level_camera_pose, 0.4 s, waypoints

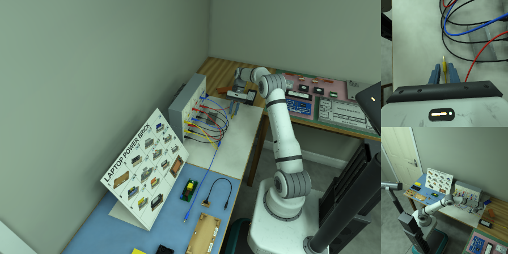R 238 935 1124, -19 87 -46, -92 1 39, 20. Base. Camera 965, -1 68 73, 100 1 0
R560734531481587454408501539020 B500500500

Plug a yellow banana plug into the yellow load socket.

R559738531482587453408501538000
